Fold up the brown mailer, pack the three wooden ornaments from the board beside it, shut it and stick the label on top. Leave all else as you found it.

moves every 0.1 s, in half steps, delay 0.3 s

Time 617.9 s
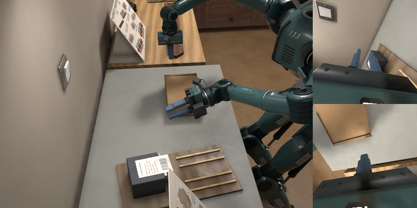C538 R505697586500600499400500499000e568633626 L500685466405524478523597507026e594645422

L518520406496500511500
L512512444497500507500
L504504483
hold
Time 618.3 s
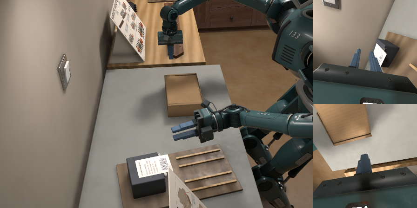C538 R505697586500600499400500499000e568632626 L504689444403512478512599503026e611654412

hold
L493546497500500500497
L487588497500500500494
L474590493
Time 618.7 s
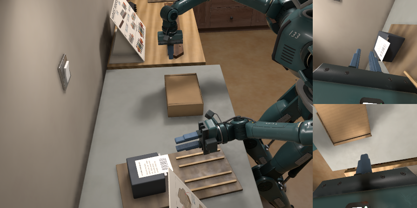C538 R505697586500600499400500499000e568632626 L505691437403509478509600502026e616656410

L463564492
R500500500 L465534491
L474512493
L487500497
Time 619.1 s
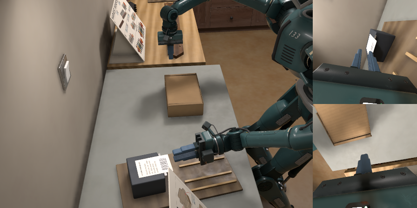C538 R505697586500600499400500499000e568632626 L502705436403509478508600502020e608659413

L496500499
hold
L500500500500500500480
hold
